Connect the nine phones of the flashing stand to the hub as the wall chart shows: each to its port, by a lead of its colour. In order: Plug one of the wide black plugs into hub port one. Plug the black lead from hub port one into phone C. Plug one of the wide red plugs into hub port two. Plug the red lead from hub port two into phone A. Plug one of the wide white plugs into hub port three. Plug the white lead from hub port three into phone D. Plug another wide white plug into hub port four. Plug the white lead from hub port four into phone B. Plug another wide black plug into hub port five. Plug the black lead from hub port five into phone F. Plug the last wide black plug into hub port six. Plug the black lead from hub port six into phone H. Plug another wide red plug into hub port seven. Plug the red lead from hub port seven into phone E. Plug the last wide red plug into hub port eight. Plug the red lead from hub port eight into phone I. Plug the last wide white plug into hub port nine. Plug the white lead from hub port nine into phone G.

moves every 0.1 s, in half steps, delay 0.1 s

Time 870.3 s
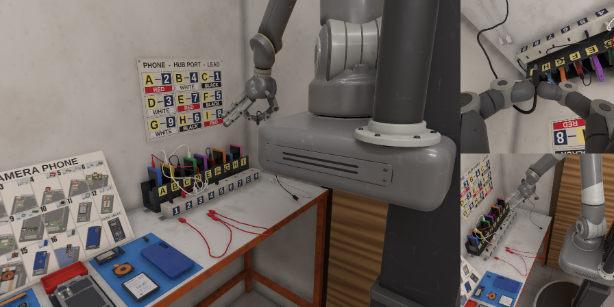C515 R521542516490592538403500476001t500485657i530625657m500509660r470624657e556405427

R463574508512476507500
R468568506511472509500
R473564510510468511500
R475564511510468511500e494546557
R476562509512468512500
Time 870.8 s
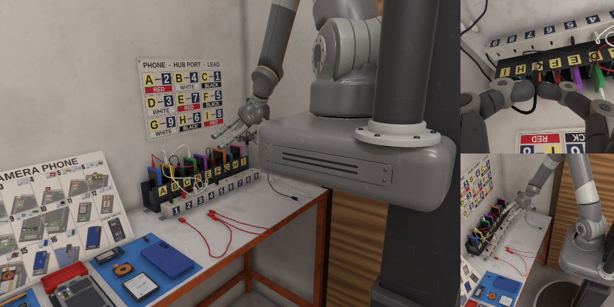C515 R511561519473587542412496452001t500485657i530625657m500509660r470624657e549415442

R474556505511470509500
R481546505509476508500
R488534504508484507500
R493522503505490503500
hold
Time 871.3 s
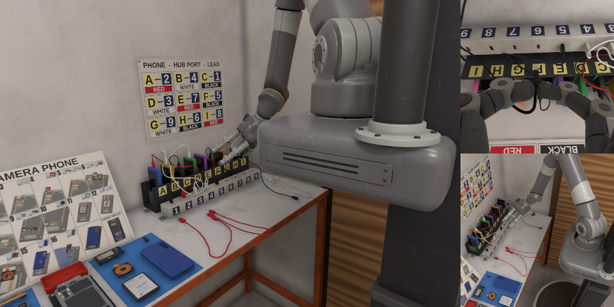C515 R505574520458581541425495434001t500485657i530625657m500509660r470624657e548427455

R499500502502498501500
R500500500
hold
hold
hold
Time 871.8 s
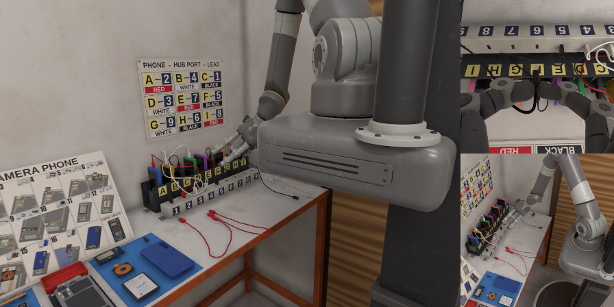C515 R505575521457580541426495432001t500485657i530625657m500509660r470624657e548428456

hold
hold
hold
hold
hold
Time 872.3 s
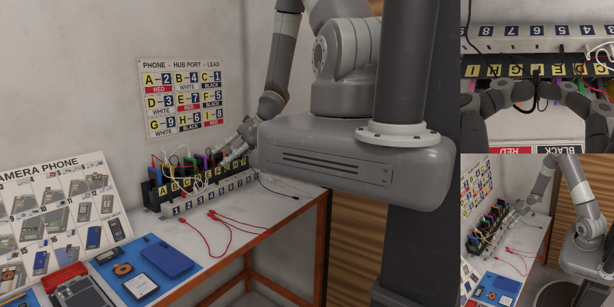C515 R505575521457580541426495432001t500485657i530625657m500509660r470624657e548428456

hold
hold
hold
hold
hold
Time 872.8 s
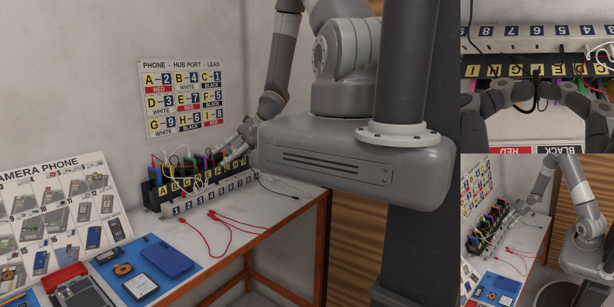C515 R505575521457580541426495432001t500485657i530625657m500509660r470624657e548428456

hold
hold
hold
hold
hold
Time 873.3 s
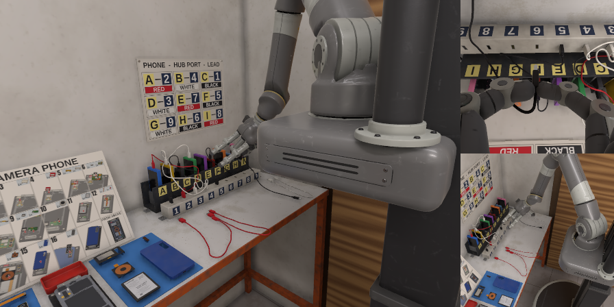C515 R505575521457580541426495432001t500485657i530625657m500509660r470624657e548428456

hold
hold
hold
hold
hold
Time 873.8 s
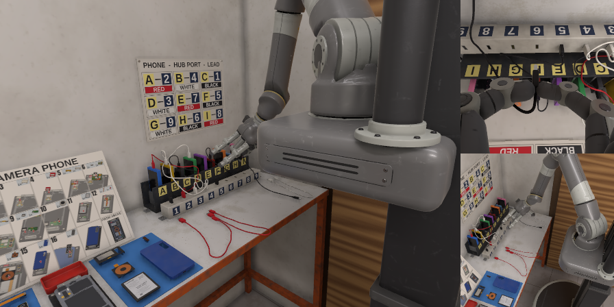C515 R505575521457580541426495432001t500485657i530625657m500509660r470624657e548428456

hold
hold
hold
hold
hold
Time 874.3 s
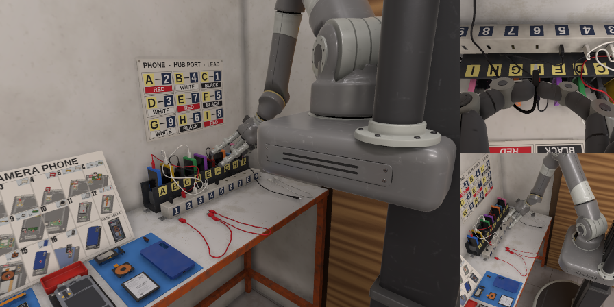C515 R505575521457580541426495432001t500485657i530625657m500509660r470624657e548428456

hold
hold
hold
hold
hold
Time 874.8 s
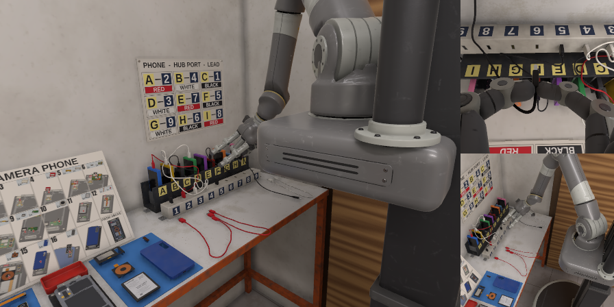C515 R505575521457580541426495432001t500485657i530625657m500509660r470624657e548428456

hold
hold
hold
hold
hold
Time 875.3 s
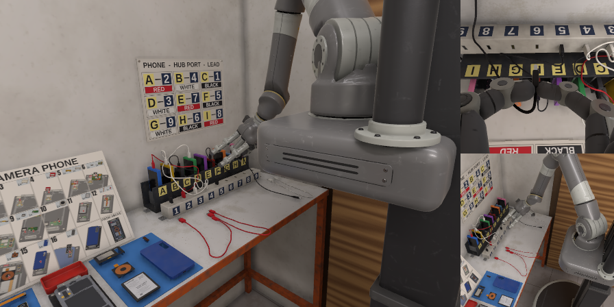C515 R505575521457580541426495432001t500485657i530625657m500509660r470624657e548428456

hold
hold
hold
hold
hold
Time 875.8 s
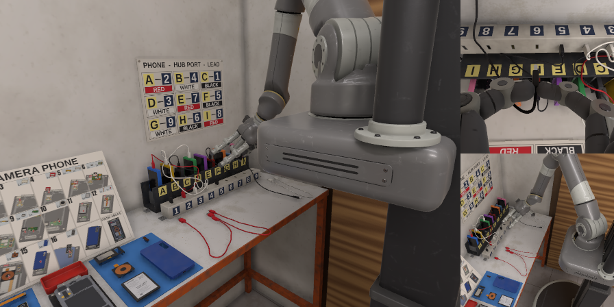C515 R505575521457580541426495432001t500485657i530625657m500509660r470624657e548428456

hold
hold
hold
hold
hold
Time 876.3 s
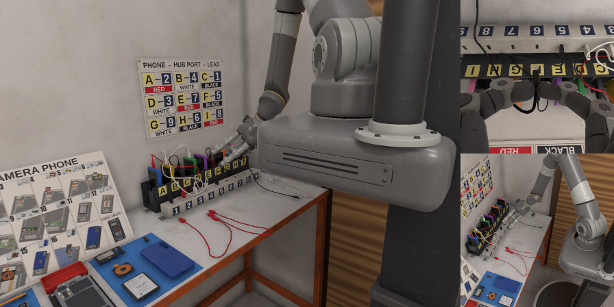C515 R505575521457580541426495432001t500485657i530625657m500509660r470624657e548428456

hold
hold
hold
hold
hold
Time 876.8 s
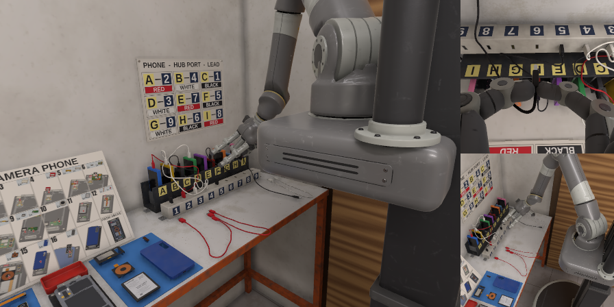C515 R505575521457580541426495432001t500485657i530625657m500509660r470624657e548428456

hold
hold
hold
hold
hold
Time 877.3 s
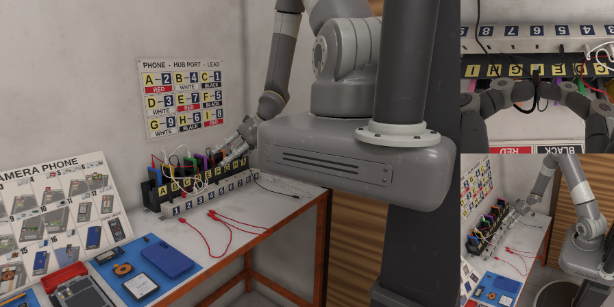C515 R505575521457580541426495432001t500485657i530625657m500509660r470624657e548428456

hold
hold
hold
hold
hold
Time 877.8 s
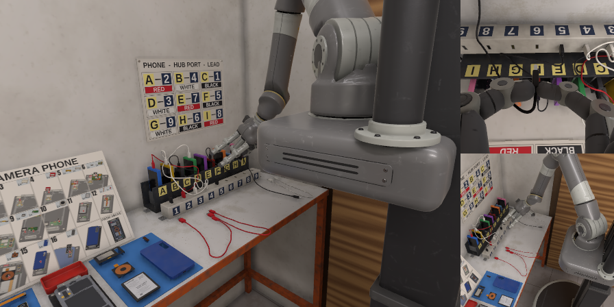C515 R505575521457580541426495432001t500485657i530625657m500509660r470624657e548428456

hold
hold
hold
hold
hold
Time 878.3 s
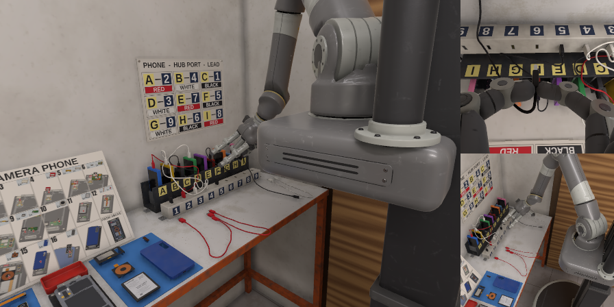C515 R505575521457580541426495432001t500485657i530625657m500509660r470624657e548428456

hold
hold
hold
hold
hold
